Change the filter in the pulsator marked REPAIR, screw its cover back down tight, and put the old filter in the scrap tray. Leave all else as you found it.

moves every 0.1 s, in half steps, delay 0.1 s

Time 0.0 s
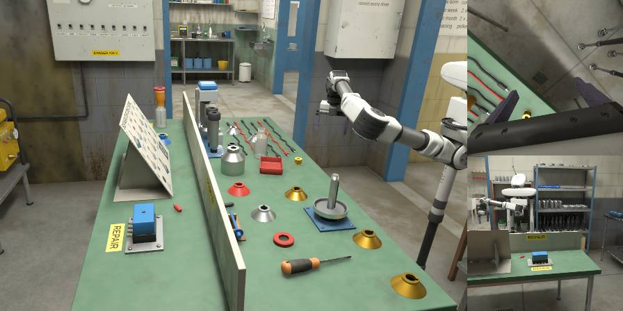C523 R606626626501600506594501466110e611587534

hold
R500496500
R500486500e500486500
R500472500e500472500
R500458500e500460500
R500450500e502454501
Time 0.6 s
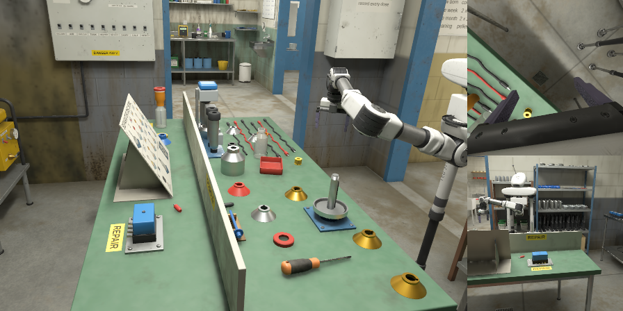C523 R606622626501600506594501466110e611585534

R500452500e502454501
R500458500e500458500
R500456500e500458500
R500458500e500458500
R500458500e500458500
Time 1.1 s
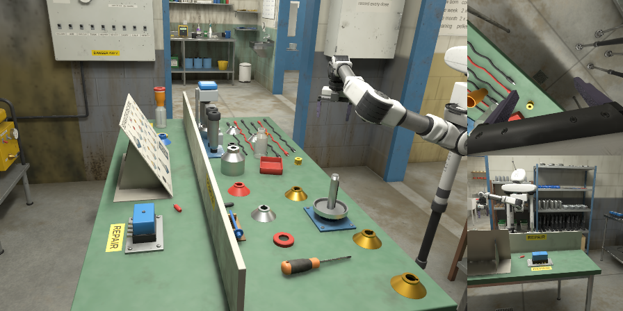C523 R606609626501600506594501466110e611573534

R500460500e500458500
R500458500e500460500
R500464500e500462500
R500462500e500462500
R500462500e500462500
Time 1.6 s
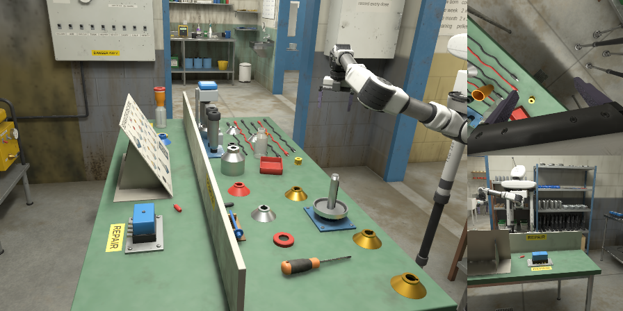C523 R606599626501600506594501466110e611563534

R500462500e500462500
R500466500e498464499
R500472500e497464497
R500484500
hold
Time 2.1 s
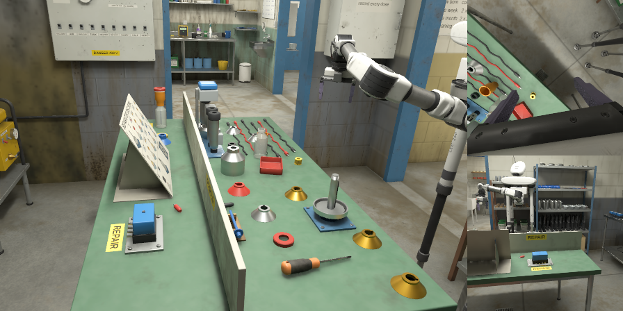C523 R606590626501600506594501466110e611553534

hold
hold
hold
hold
B503500501
B511501504
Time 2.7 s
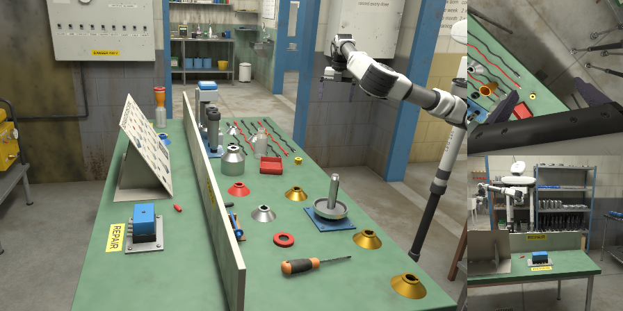C523 R607590626501600506594501466110e611552534

B521503507
B532505511
B542506514
B550507518
B556509520
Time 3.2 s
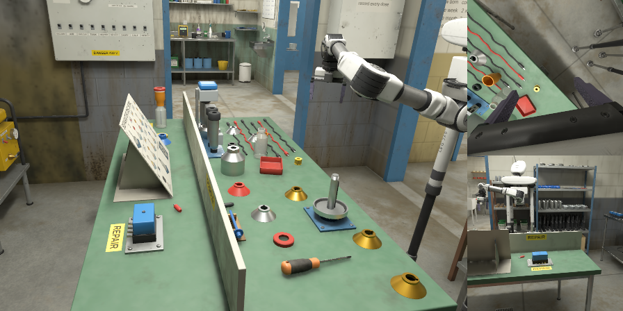C523 R593590619501600506595501469110e600552527

B562510522
B567510523
B570510524
B571511525
B571511525
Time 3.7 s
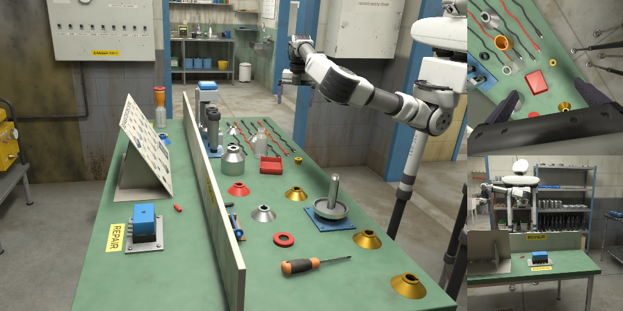C523 R560590601501600506597501475110e570552507

B569511524
B565510523
B560509521
B554508519
B547507516
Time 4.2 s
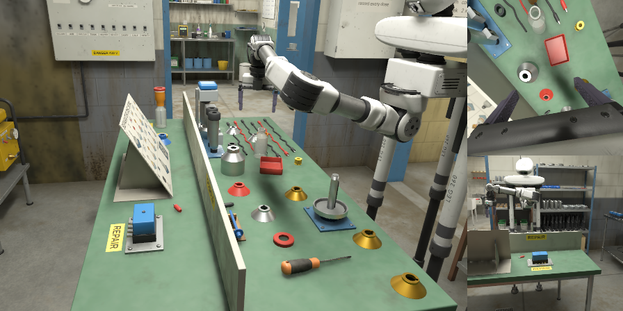C523 R518590572500600506599500485110e540552483

B538506514
B528504510
B518503506
B508501503
hold
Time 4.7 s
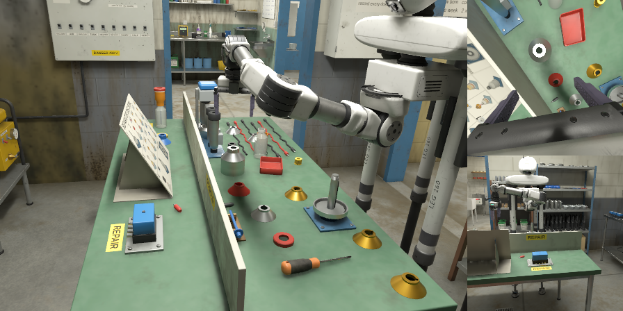C523 R499590558500600506599500489110e525552470

hold
hold
hold
hold
hold
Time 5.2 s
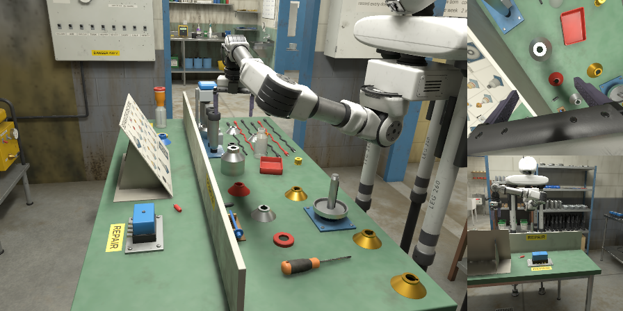C523 R499590557500600506599501489110e525552470

hold
R507502483500498500500
R516504463500494500500
R532500432499484502500
R547494407498476501494
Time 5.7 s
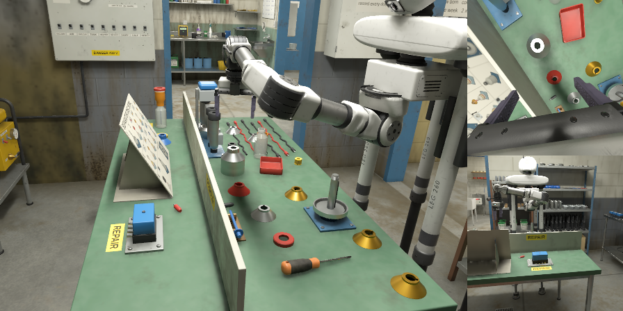C523 R500591554500600506600501491110e527552466

R556486391498468501500
R559482385498462501486
R560482383498454501500
R558486381497450503478
R556490380499446504500
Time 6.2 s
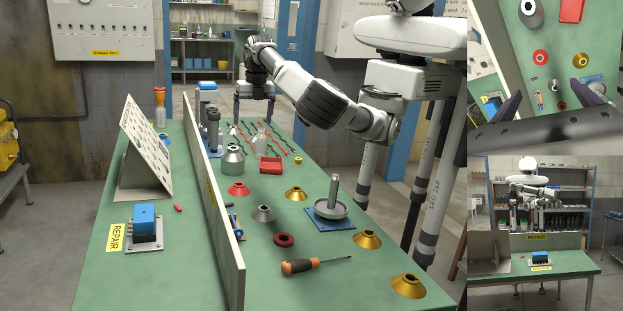C523 R515587524496600504597503525089e545550441

R556492380499442504490e623508419
R555496380499438504500
R553500379498436506491
R551506379500436506500e658512449
R551514379502436507493e677504466
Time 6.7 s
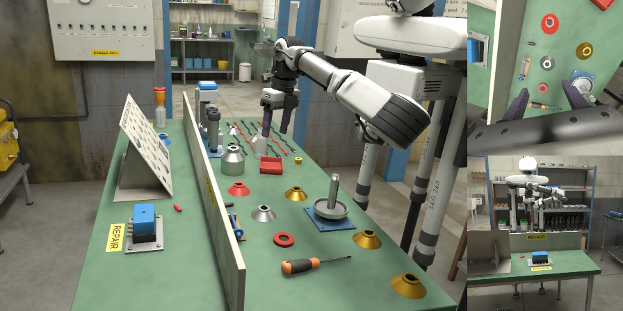C523 R529586493489599500570508571066e578552421

R547522378504436507500e672516482
R544530381504438507496e655536493
R539542384504440507500e636556501
R536554387504442507500
R530568394504444509500
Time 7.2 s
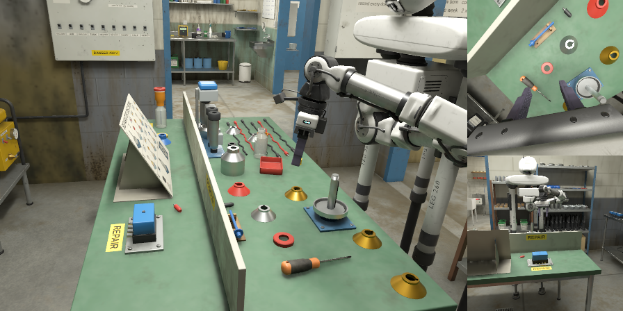C523 R540593465484599497526507596055e620560416

R524580401504448509500
R515592411504454507500
R509600420504458507500
R503606433504464507500
R498602446503472505500
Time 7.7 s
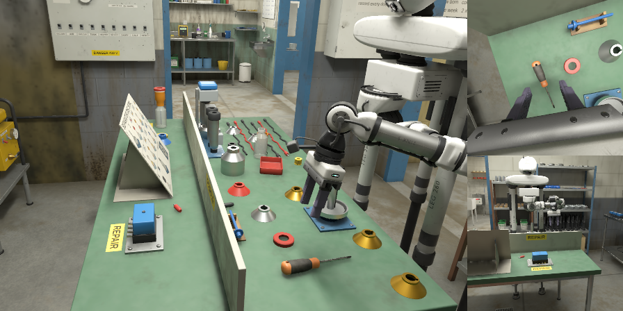C523 R546617438479597493478502598055e643578421

R492582467501482502500
R492556483499490502500
R495528495
hold
R498500499500500500500
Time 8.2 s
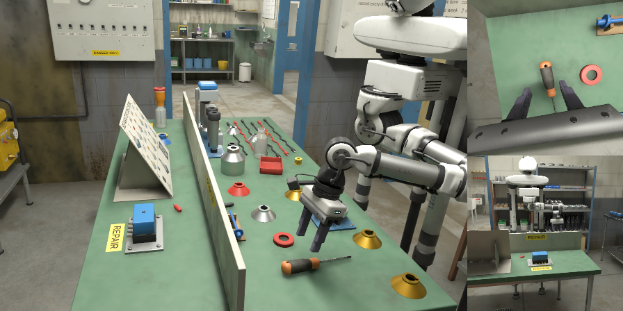C523 R545633432477597492467500594055e647588423

hold
R498502499500500500497
R496514499
R490530499500500500495
R481548501
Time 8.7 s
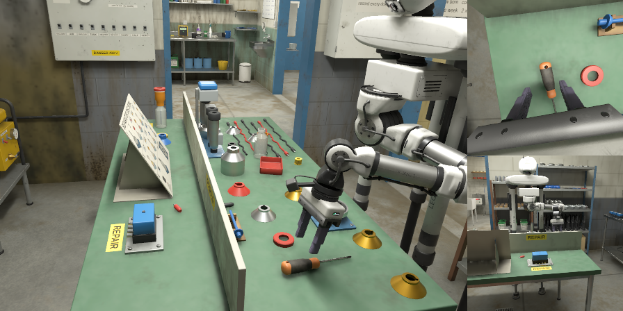C523 R544635432477597492467500594055e647588423

R475558500e479536494
R477562500500502500500
R482560497
R486550498499500502495
R490534499
